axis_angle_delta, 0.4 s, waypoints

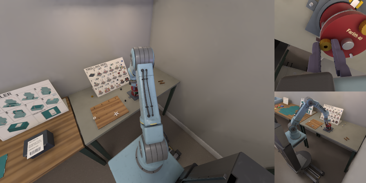R 533 -235 917, 0 0 -100, 70 -71 0, 19. Base. Camera 5 135 1512, 57 -44 -70, -61 -79 0

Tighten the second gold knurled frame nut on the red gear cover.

position: 0.8 0.2 -0.1; rotation: 0.00 0.00 -1.00 52.8; gripper: 0.9
base: 0.0 0.0 0.0
